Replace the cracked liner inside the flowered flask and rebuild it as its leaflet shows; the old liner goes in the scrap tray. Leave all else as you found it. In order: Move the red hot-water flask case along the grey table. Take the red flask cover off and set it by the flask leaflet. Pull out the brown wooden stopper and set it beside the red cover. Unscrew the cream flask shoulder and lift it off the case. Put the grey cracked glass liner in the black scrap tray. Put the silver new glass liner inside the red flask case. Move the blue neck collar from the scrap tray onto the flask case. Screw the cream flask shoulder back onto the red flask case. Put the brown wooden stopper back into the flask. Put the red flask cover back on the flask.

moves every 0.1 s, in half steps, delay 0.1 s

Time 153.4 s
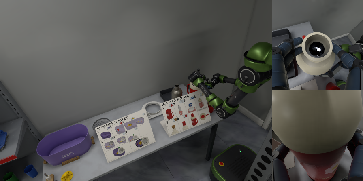C537 R615764582403525508508500600108t500438646i512563647m488563647e721725526 L614736582491566575599500512066t500542645i512459647m488459646e638730463

R499496491499562502500 L513494501504382501500
R498496493499560502500 L511494504504388501500
R498496493499556502500 L512494509504390501500
R498496493501556503500 L511492511504392501500
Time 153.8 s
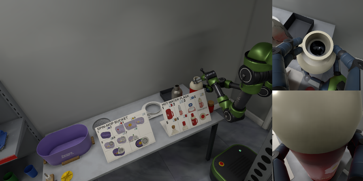C537 R615764581410525537538500593108t500438646i512563647m488563647e728730514 L614736581450566555575501566065t500542646i512459647m488459646e643731460

R498496493502556501500 L511492511505392504500
R499496491499548502500 L510492508505406504500
R500496494499538502500 L507492505503424503500
R500496496501524503500 L504494501502452501500
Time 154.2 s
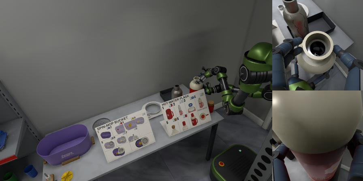C537 R615764581428525565567500574108t500438646i512563647m488563647e733731505 L615735582425565514518501598065t500542646i512459647m488459646e648727477

R500496496
R500496496500504500500
hold
hold
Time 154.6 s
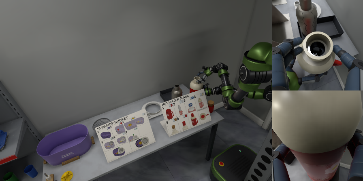C537 R615764581433524570572500569108t500438646i512563647m488563647e734732504 L615735582424565502503500600065t500542646i512459647m488459646e649725481

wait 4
L499500497
hold
hold
hold
Lt500497500i500503500m500503500
Lt500489500i500511500m500512500
